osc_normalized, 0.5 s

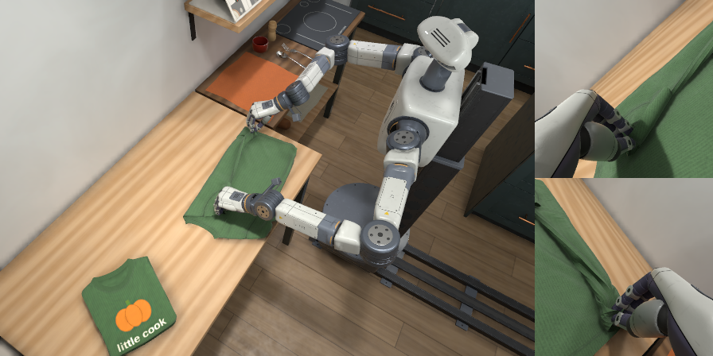R 589 152 832, 26 17 -95, 80 51 31, 0, tips 17 41 126, 24 54 126, 6 50 127, -13 47 122, -27 48 109. L 543 507 831, 31 3 -95, -94 12 -31, 0, tips 15 -40 125, 21 -54 127, 3 -50 127, -13 -47 122, -27 -49 109. Base. Camera 252 1053 1917, 15 -54 -83, -93 -37 7

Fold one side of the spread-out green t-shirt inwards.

[-0.040, 0.000, -0.005, 0.000, 0.000, 0.000, 0.32, -0.021, -0.341, 0.096, 0.010, 0.228, 0.050, -0.006, 0.196, 0.031, -0.003, 0.153, 0.002, -0.005, 0.149, 0.001, -0.039, 0.002, -0.001, 0.000, 0.000, 0.000, 0.27, -0.005, 0.236, 0.032, 0.001, -0.184, 0.020, 0.000, -0.183, 0.014, -0.004, -0.143, 0.004, -0.010, -0.127, 0.004, 0.000, 0.000, 0.000]
